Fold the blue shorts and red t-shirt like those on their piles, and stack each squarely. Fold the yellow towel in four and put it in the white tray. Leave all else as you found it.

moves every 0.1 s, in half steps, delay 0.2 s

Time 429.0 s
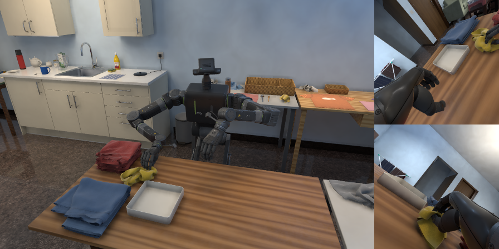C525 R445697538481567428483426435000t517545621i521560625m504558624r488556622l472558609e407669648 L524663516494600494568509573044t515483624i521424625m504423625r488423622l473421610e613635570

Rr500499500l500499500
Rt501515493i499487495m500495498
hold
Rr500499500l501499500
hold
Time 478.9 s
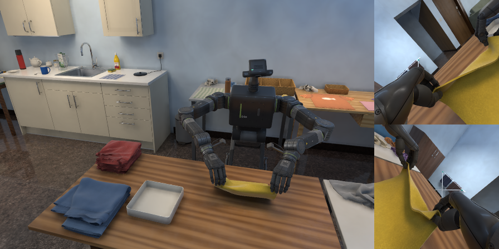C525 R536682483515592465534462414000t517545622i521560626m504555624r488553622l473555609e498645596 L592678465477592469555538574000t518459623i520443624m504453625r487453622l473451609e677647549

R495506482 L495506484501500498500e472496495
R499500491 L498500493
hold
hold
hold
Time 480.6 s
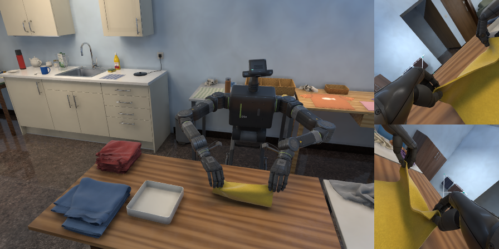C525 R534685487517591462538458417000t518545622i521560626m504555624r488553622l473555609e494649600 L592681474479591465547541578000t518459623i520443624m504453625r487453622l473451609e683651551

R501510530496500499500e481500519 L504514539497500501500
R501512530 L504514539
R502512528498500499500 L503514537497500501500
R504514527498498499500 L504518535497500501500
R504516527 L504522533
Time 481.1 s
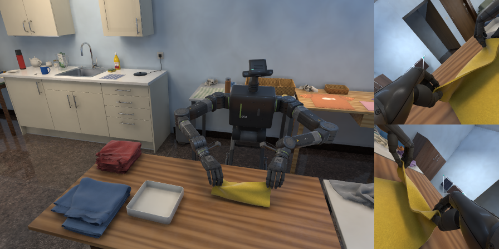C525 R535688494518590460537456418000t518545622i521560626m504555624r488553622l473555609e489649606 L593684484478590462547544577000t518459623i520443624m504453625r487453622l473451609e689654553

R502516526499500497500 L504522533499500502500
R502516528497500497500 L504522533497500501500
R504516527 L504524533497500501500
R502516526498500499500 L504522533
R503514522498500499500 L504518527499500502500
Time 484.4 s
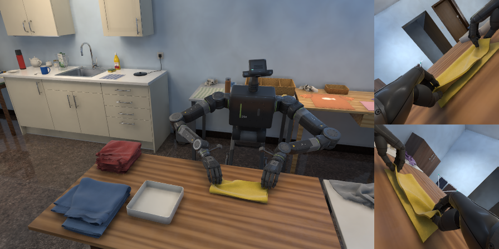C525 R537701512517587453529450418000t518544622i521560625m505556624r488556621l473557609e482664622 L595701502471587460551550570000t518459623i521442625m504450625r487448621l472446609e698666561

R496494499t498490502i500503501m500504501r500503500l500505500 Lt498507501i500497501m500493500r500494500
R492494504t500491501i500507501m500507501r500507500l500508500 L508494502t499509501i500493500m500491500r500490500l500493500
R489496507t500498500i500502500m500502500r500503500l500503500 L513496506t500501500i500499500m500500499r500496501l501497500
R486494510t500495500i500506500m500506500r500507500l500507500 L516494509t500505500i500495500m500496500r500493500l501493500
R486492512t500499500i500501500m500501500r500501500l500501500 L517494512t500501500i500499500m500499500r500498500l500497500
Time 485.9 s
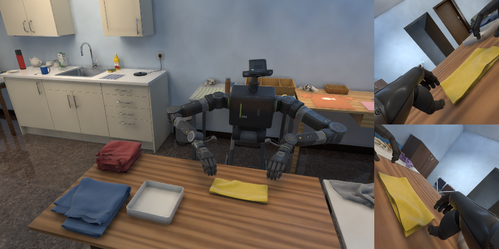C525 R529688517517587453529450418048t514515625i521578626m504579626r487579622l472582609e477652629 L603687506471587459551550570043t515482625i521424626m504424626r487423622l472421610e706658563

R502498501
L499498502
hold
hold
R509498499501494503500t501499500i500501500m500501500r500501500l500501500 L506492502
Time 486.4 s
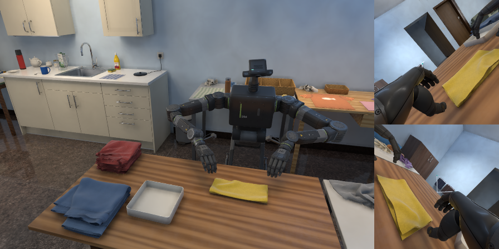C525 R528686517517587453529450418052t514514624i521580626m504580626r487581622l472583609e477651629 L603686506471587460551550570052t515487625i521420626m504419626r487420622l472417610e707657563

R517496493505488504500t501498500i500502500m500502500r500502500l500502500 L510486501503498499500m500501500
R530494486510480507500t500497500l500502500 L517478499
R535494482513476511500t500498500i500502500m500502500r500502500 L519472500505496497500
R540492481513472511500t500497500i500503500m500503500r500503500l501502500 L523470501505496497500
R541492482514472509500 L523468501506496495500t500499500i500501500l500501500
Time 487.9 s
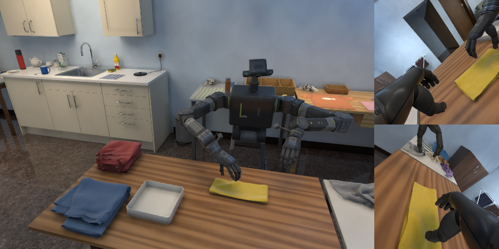C525 R553688506512599491582485445074t515502625i521592626m504592626r487592622l473591608e500646595 L617669505480592467548539579051t515486625i521421626m504420626r487420622l472418610e713644566

R536522486506472514500t500496500i500504500m500504500r500504500l500506498e575494450 L521476498503498497500
R535522488506472514500t500497500m500503500r500503500 L521476500503498497500
R530516491505476510500t500497500i500503500m500503500r500503500l500502499 L516478501503496499500
R523514495504482508500 L510484501503496499500
R511506497503490505500
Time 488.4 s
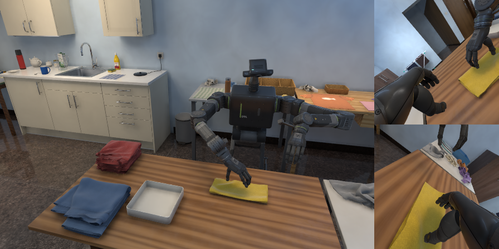C525 R562694502502600499594498466085t515497625i521597626m504596626r487597622l473596607e519645583 L622664505482594470546535581051t515486625i521421626m504420626r487420622l472418610e715641568

hold
hold
hold
hold
hold
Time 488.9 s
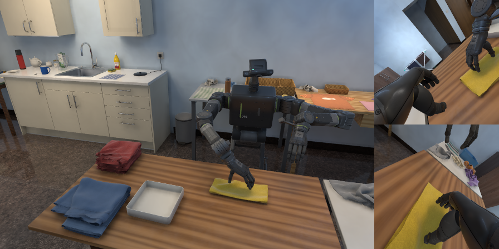C525 R563695502500600500596500470086t515496625i521597626m504597626r487598622l473596606e523645581 L623663505483594470546534582051t515486625i521421626m504420626r487420622l472418610e715640568

R496498505
hold
hold
hold
R501502503
R501508503
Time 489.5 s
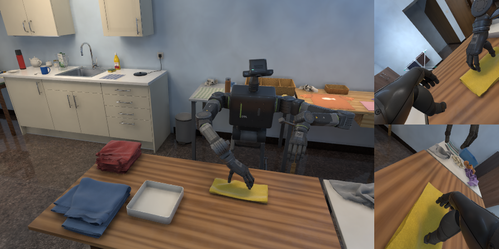C525 R563695502500600500595500470086t515496625i521597626m504597626r487598622l473596606e523645581 L623663505483594470546534582051t515486625i521421626m504420626r487420622l472418610e715640568

R499516502
R497522501499500497500
R500526500
R500526500
R499520502
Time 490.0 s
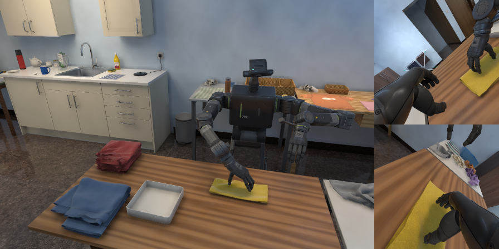C525 R563700502501600500596499470086t515496625i521597626m504597626r487598622l473596606e523648581 L623663505483594470546534582051t515486625i521421626m504420626r487420622l472418610e715640568

R499512502
R499504502
hold
R499500504
hold
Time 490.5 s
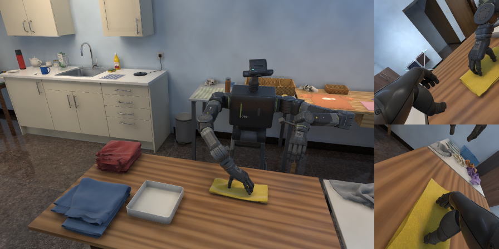C525 R563703501501600500596499470086t515496625i521597626m504597626r487598622l473596606e525650581 L623663505483594470546534582051t515486625i521421626m504420626r487420622l472418610e715640568

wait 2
Rt500502500i500499500m500498500r500498500l499500500
Rt500505501m500499500r500495500l500498501
Rt501516502i500493501m500496500
Rt501525501i499488501m500493500l500499501
Rt501524500i499488501m500493500r500498500
Rt501519498i500490500m500494500r500498500l500498501
Rt501511497i500492499m500493499r500494500l500495502
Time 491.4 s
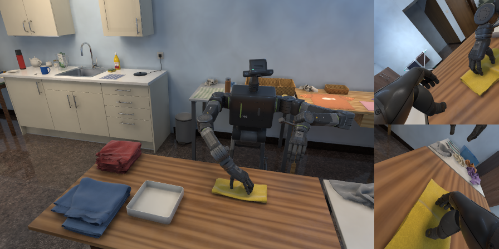C525 R563703501501600500596499470058t516517626i520588627m504591625r487593622l473593608e524650581 L623663505483594470546534582051t515486625i521421626m504420626r487420622l472418610e715640568

Rt500509497i500488498m500487499r500489500l500490502
Rt500503498i500491498r500488500l500491501
Rt499496500i500497499m500496500r500494500l499497500
Rt499484502i500508501m500506501r500504500l500504500
Rt499478502i500513501m500511501r500510500l501505500
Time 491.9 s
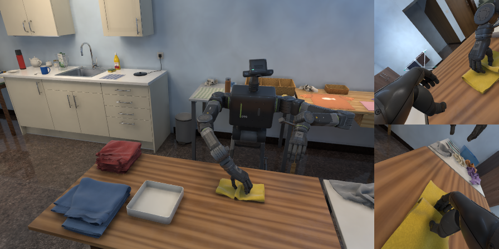C525 R563704501501600500596499470035t516527623i521576625m504578625r487580622l472583609e524650581 L623663505483594470546534582051t515486625i521421626m504420626r487420622l472418610e715640568

Rt500479500i500513500m500510500l501506499
Rt500484499i501510499m500508500
Rt500489499
Rt500493499i501504500m500503500
Rt500501500i500498500m500498500r500498500l499500500
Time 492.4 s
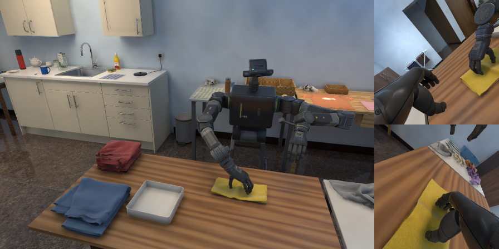C525 R563704501501600500596499470075t515501624i521591625m504591625r487590622l473590609e524650581 L623663505483594470546534582051t515486625i521421626m504420626r487420622l472418610e715640568

Rt500508501i500495501m500499500r500495500l500497500
Rt501519501i499490501m500496500
Rt501527499i499486500m500493500l500498500
Rt501526497i499486499m500492499r500498500
Rt501519496i500487498m500490499r500494500l499497499
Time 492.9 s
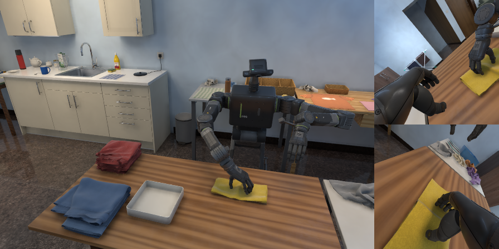C525 R563703501501600500596499470056t516515625i521584626m504588625r487585622l474584610e524650581 L623663505483594470546534582051t515486625i521421626m504420626r487420622l472418610e715640568

Ri500490498m500491499r500492500l500492499
Rt500499500i500497500m500495500r500495500l499497499
Rt499486503i500507501m500502501r500502500l499504499
Rt499479503i500513501m500506501r500506500l499509499
Rt499480502i501512501m500506501
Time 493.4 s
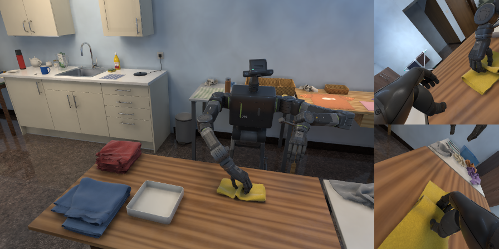C525 R563704501501600500596499470032t516528622i520573625m504578625r487579622l473580610e524650581 L623663505483594470546534582051t515486625i521421626m504420626r487420622l472418610e715640568

Rt499484500i501509500m500505500
Rt499489500i501506500
Ri500505500
Rt500501500i500499500m500498500r500498500l500498500
Rt501510500i500495500m500498500r500495500l500496500
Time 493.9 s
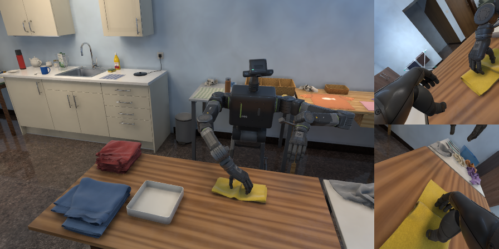C525 R563704501501600500596499470067t514505624i521587625m504585625r487584622l472586609e524650581 L623663505483594470546534582051t515486625i521421626m504420626r487420622l472418610e715640568

Rt501521499i500490500m500495500l500496500
Rt502529496i499486499m500494499
Rt502526495i499486498m500491499r500496500l500496500
Rt501514497i500489498m500491499r500492500l500492500
Rt500503500m500493500r500492500l500492500
Rt499494502i500500501m500497500r500496500l500496500
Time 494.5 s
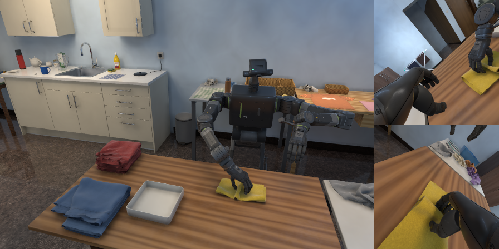C525 R563704501501600500596499470025t517535621i520571624m504577624r487578622l472580609e524650581 L623663505483594470546534582051t515486625i521421626m504420626r487420622l472418610e715640568

Rt499486503i500507502m500502501r500503500l500503500
Rt499481503i500510502m500505501r500507500l500507500
Rt499483502i500509501m500505501
Rt499487501i500507500m500504500
Rt499491500i500506500
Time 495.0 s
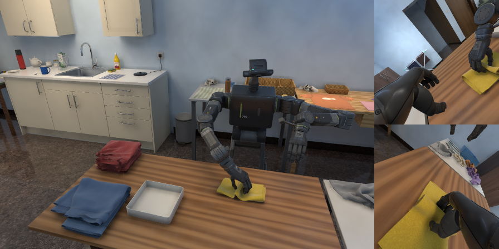C525 R563704501501600500596499470039t515522624i521574625m504576625r487577622l472579609e524650581 L623663505483594470546534582051t515486625i521421626m504420626r487420622l472418610e715640568

Rt500494500
Rt500501500i500499500m500498500r500498500l500498500
Rt501510500i500496500m500499500r500495500l500495500
Rt501520498i500491499m500496500
Rt502527495i500488498m500494499
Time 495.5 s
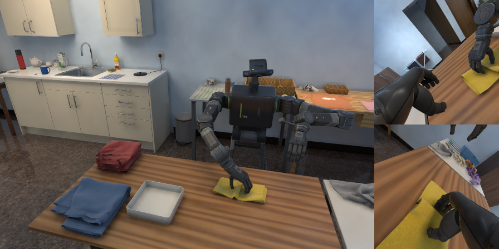C525 R563703501501600500596499470052t515512624i521579625m504579625r487578622l472580609e524650581 L623663505483594470546534582051t515486625i521421626m504420626r487420622l472418610e715640568

Ri500488498m500493499r500497500l500497500
Rt501509498i500493499m500494499r500495500l500495500
Rt500498501i500498500m500496500r500493500l500493500
Rt499494502i500500501r500494500l500494500
Rt499494502i500501501r500495500l500496500
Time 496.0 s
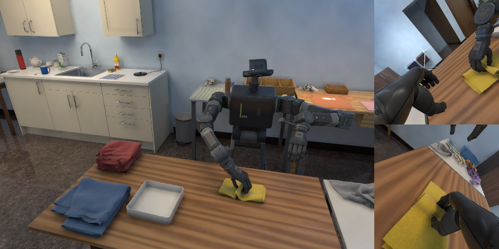C525 R563704501501600500596499470016t517538621i521566624m504571624r487571622l472573609e525650581 L623663505483594470546534582051t515486625i521421626m504420626r487420622l472418610e715640568

Rt499494502l501497500
hold
Rt500496501r500499500
Rt500497501i500501501m500499501l500499500
R499498504499500496500t500497501
R499494504495500488500t500494501i500504501m500502501r500504500l499504501
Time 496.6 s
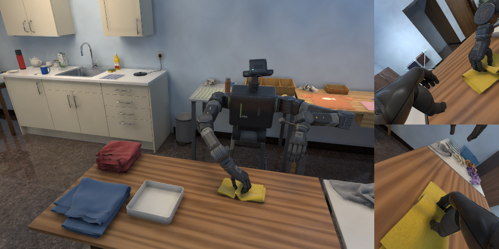C525 R563704501501600500596499470024t515530623i521567625m504570625r487564622l473566609e524650581 L623663505483594470546534582051t515486625i521421626m504420626r487420622l472418610e715640568

R499492504494500479500i500504500m500502500r500506500l500506500
R501492504493500477500t500488500i500510500m500508500r500511500l500513500
R503494503493500481500t500495500i500502500m500501500r500505500l500505499
R506496502t500491500i500506500m500505500r500508500l500507500
R506496500t500495500i500501500m500501500r500503500l500502500
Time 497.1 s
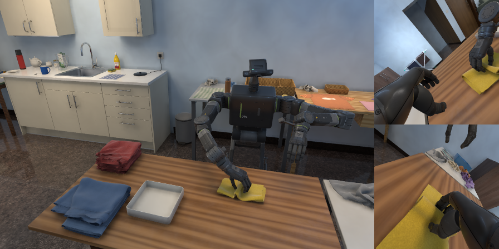C525 R564702501515599495594484471040t515520624i521574626m504575625r487573622l472576609e520654583 L623663505483594470546534582051t515486625i521421626m504420626r487420622l472418610e715640568

R511496499t500489500i500508500m500508500r500508500l501506500
R508498501501500503500t500495500i500502500m500502500r500502500l500502500
R506498500501500504500t500491500i500507500m500507500r500507500l501505500
R506498500503500505500t500494500i500503500m500502500r500503500l500504500
R506498500501500504500t500489500i500508500m500508500r500508500l500509500
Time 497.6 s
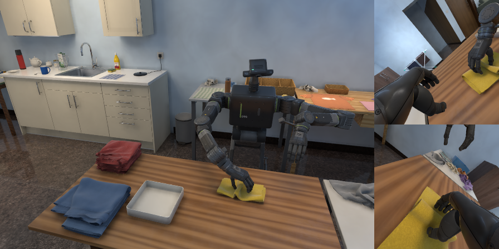C525 R566702501514599495594485471053t515512624i521580626m504580626r487580622l473581609e522654583 L623663505483594470546534582051t515486625i521421626m504420626r487420622l472418610e715640568

R508500502501500504500t500490500i500506500m500506500r500506500l500505500
hold
Rt500495499l500501500
Rt500498499m500501500
R497498501t500500499
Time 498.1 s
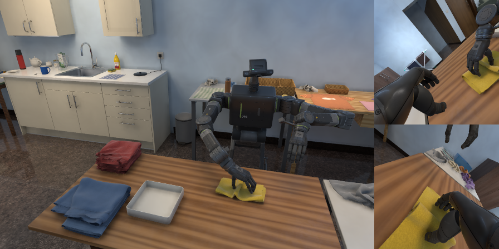C525 R568702501512599496595488471073t515500624i521588626m504588625r487588622l473589609e524653582 L623663505483594470546534582051t515486625i521421626m504420626r487420622l472418610e715640568

Rt500501500l500501500
Rt500502501
Rm500499500l500499500
R494498505500500500500t500504501r500497500l500497500
R489500507501500503500t500511501i500497500m500498500r500495500l500496500
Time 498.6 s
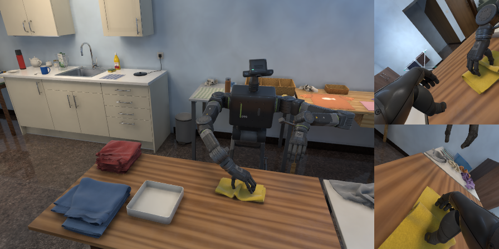C525 R567702500512599496595488471072t515501624i521588626m504588625r487588622l473589609e524653582 L623663505483594470546534582051t515486625i521421626m504420626r487420622l472418610e715640568

R487502507502500507500t500503500i500498500m500497500r500498500l499501499
R490502505501500509500t500503500i500496500m500497500r500498500l499502499
R494502505501500509500t500502500l499504498
R497502503503500509500t500505500m500498500r500495500l499499498
R499504504503500509500t500499500i500501500m500499500r500499500l499500499e515486492
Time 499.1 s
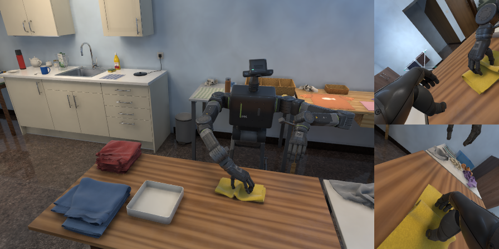C525 R565703501506600498595493470061t515508625i521584626m504585626r487584622l473583611e524652582 L623663505483594470546534582051t515486625i521421626m504420626r487420622l472418610e715640568

R501504503503500509500t500501500i500499500r500499500l500501498
R499502502502500507500t500507500i500496500m500497500r500496500l500498499
Rt501511499i500493499m500496499
Rt500510499i500495499
R499502504t500506499i500495499m500496499r500496500l500496500
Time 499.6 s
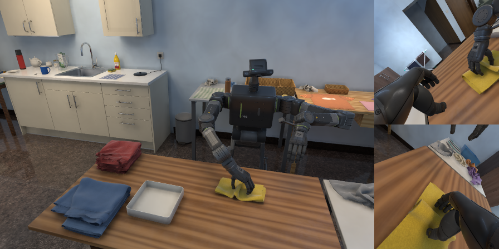C525 R565704501500600500595501470053t515514625i521581626m504582625r487579622l473581609e527649580 L623663505483594470546534582051t515486625i521421626m504420626r487420622l472418610e715640568

Rt500502500i500497500m500496500r500495500l500495500
Rt500499500r500495500l500495500
Rt500499500r500496500
Ri500498500m500498500l500498500
hold
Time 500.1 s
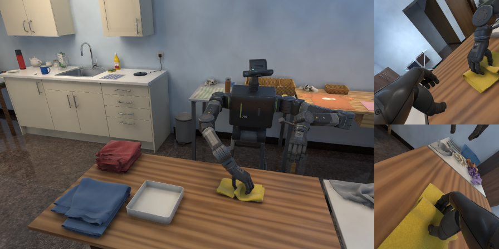C525 R565704501500600500596500470044t515518624i521577625m504577625r487572622l473574609e526649580 L623663505483594470546534582051t515486625i521421626m504420626r487420622l472418610e715640568

Rt500498500i500501500m500500501r500502500l500502500
Rt500495501i500504501m500504501r500507500l500508500
Rt500494500i500505500m500505500r500510500l500509500
Rt500494500i500505500m500505500l500508500
Rt500495500i500504500m500504500
hold
Ri500502500
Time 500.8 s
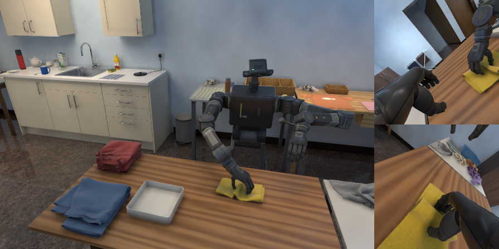C525 R565704501500600500595500470053t515513624i521581625m504581625r487582622l472584609e526649580 L623663505483594470546534582051t515486625i521421626m504420626r487420622l472418610e715640568

Rt500502500i500501500r500497500l500496500
Rt501509500i500497500m500499500r500494500l500494500
Rt501516499i500493500m500497500
Rt501521497i500489499m500495499
Rt501521496i500488499m500493500r500497500l500497500
Rt501512498i500490499m500493500r500495500l500495500
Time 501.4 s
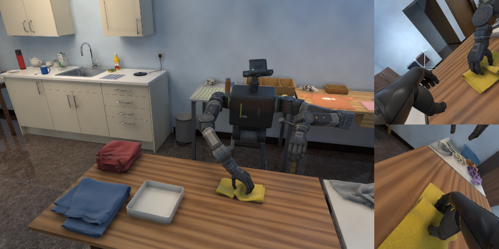C525 R565704501500600500595500470039t516524624i521577625m504579625r487577622l472579609e526649580 L623663505483594470546534582051t515486625i521421626m504420626r487420622l472418610e715640568

Rt500504499i500494499l500495500
Rt500496501i500499500m500498500r500498500l500498500
Rt499488502i500504500m500501500r500502500l500502500
Rt499485503i500506501m500502501r500504500l500504500
Rt499486502
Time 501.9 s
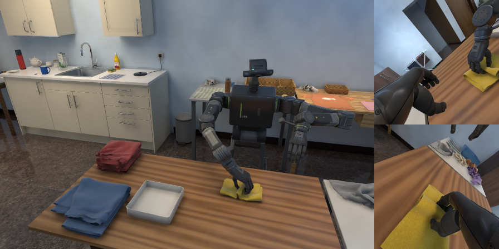C525 R565704501500600500596500470027t516530622i521570624m504574625r487573622l472575609e526649580 L623663505483594470546534582051t515486625i521421626m504420626r487420622l472418610e715640568

Rt500489501i500505501m500502501
Rt500492501
Rt500494500 L497498501
Rt500501500i500501500m501500500r500496500l500496500
Rt500510499i500496500m500497500r500494500l500494500
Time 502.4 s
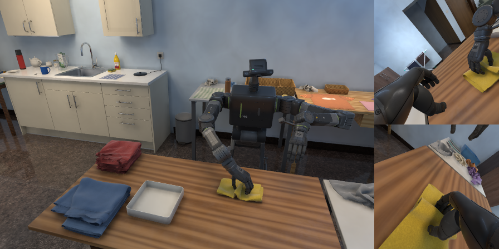C525 R565704501500600500595500470045t515516625i521575625m504576625r487576622l472578609e526649580 L623663505483594470546534582051t515486625i521421626m504420626r487420622l472418610e715640568

Rt501519497i500492499m500495499
Rt502526494i500488498m500493498
Rt502522494i500488497m500493498r500497500l500497500
Rt501512497i500492498m500494499r500496500l500496500
Rt500504499i500495499m500496500r500495500l500495500
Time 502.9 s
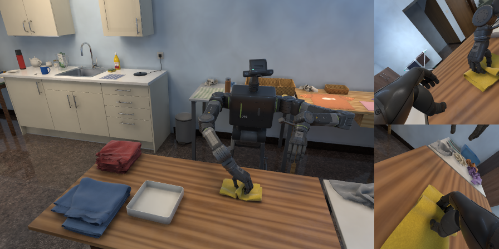C525 R565704501500600500596501470016t516537621i521566624m504570624r487570622l472572609e526649580 L623663505483594470546534582051t515486625i521421626m504420626r487420622l472418610e715640568

Rt500501500i500497500
Rt500503500i500495500m500497500r500497500l500497500
Rr500497500
Rt501509498i500493499m500496500l501498500
Rt501512496i500491498m500494499r500497499l501497500
R497500503t501515494i499489497m500493498r500497499
Rt501516494i499488497l500497500
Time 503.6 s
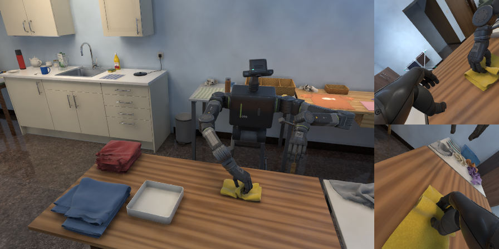C525 R565704501500600500596500470013t516537622i521564625m504566625r487563622l472565609e526649580 L623663505483594470546534582051t515486625i521421626m504420626r487420622l472418610e715640568

Rm500494499r500498500
Rt502517494i500488497r500498500
Rt502517493i500487496m501494498r500498500l500498500
Rt502518493m501493498r500497500
Rl500498500
Ri499487496
Rt501519493i499486496l500499500
